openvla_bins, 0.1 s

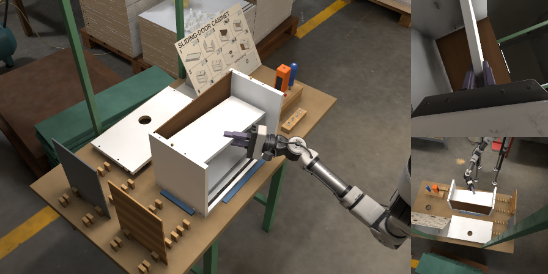R 70 1 1297, -98 -16 5, 9 -76 -64, 16. Base. Camera 1114, 1 -69 -72

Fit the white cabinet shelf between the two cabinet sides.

128 132 133 132 131 125 0 128 128 128
